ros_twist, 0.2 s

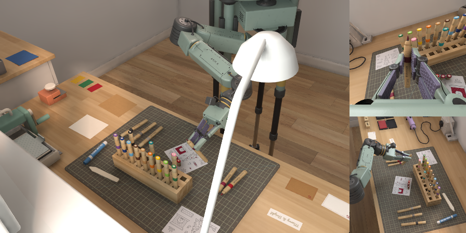R 658 -364 161, 54 -72 -43, -84 -51 -19, 15. Camera 1405 -459 871, -78 4 -62, 10 99 -7

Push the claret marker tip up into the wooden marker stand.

twist: {linear: {x: 0.056, y: -0.053, z: 0.046}, angular: {x: -0.61, y: -0.20, z: 0.28}}
gripper: {position: 0.000}
